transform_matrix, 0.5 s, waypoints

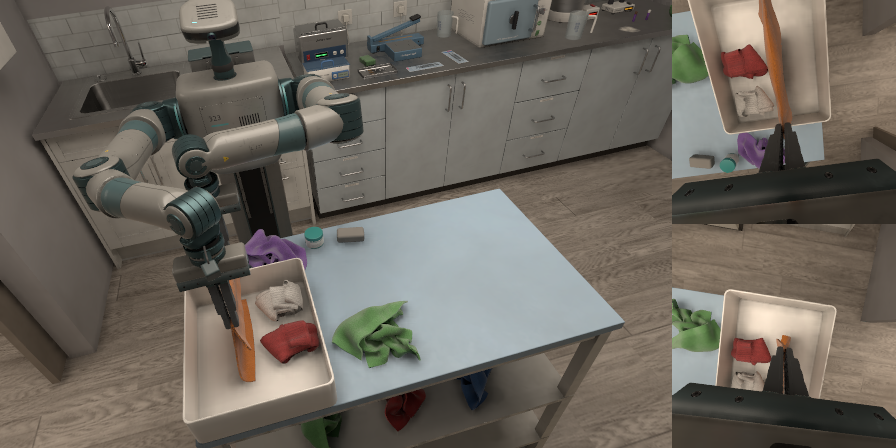R 791 -88 1062, 13 0 -99, 0 -100 0, 4. L 576 -87 1062, 0 0 -100, 0 -100 0, 4. Base. Camera 1363 33 1761, -74 15 -66, 26 96 -7
right matrix: 0.992 -0.002 0.127 0.791 -0.003 -1.000 0.004 -0.088 0.127 -0.004 -0.992 1.062; gripper: 0.004
left matrix: 1.000 -0.002 -0.003 0.576 -0.002 -1.000 -0.001 -0.087 -0.003 0.001 -1.000 1.062; gripper: 0.004
base: 0.000 0.000 0.000

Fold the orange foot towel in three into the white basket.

right matrix: 0.992 -0.002 0.126 0.791 -0.003 -1.000 0.005 -0.140 0.126 -0.006 -0.992 1.015; gripper: 0.000
left matrix: 1.000 -0.001 -0.001 0.576 -0.001 -1.000 -0.001 -0.139 -0.001 0.001 -1.000 1.015; gripper: 0.000
